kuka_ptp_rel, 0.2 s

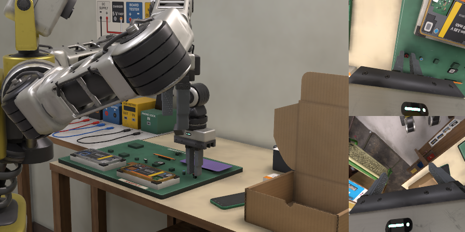R joints 124 55 -89 125 -57 101 -106, 300 -190 288, 0 0 -100, 0 100 0, 110. L joints 97 47 -116 97 93 -69 81, 460 241 35, 0 0 -100, -54 84 0, 16. Torso joints 371. Base. Camera 50 -1222 521, 23 95 -21, 97 -23 0

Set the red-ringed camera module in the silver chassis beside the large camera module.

L: PTP_REL {A1 -0.21, A2 -0.01, A3 -0.04, A4 -0.04, A5 -0.15, A6 0.18, A7 0.02}
